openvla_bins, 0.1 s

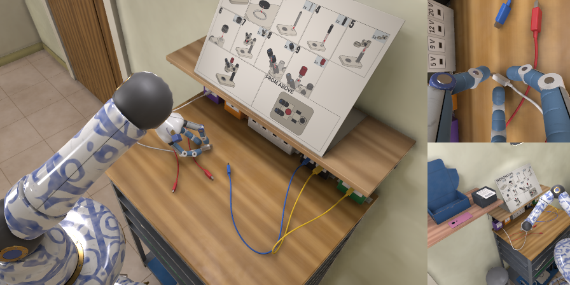R -41 6 1002, 73 45 51, -68 49 55, 26, tips 0 -22 146, 18 10 146, -18 10 146. Camera 1655, 0 -67 -75

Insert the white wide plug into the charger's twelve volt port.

130 128 132 128 120 119 34 128 129 127 125 127 126 131 127 126
